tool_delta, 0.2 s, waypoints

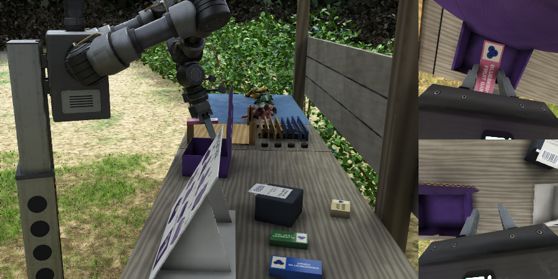R 12 374 1422, 35 94 0, 12 -4 -99, 43. L -26 370 1649, 29 96 2, 1 2 -100, 41. Base. Camera 562, 0 27 96, 100 -1 0

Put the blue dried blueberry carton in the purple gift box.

R530555503498498504504 L499512556496497508497 B500500500
